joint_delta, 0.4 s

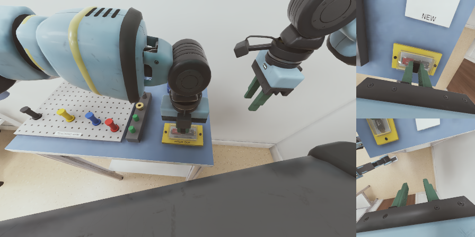R joints 143 62 -95 126 108 -96 -10, 397 -269 119, -1 1 -100, 96 -26 -1, 39. L joints 137 3 -99 104 104 -79 83, 382 -64 48, 0 0 -100, -26 -96 0, 15. Torso joints 348. Base. Head -11 56. Camera 203 -13 377, 55 -10 -83, -19 -98 0

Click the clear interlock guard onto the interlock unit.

R500499500497500499498500 L487497488499486510502485 B500500500 E501500
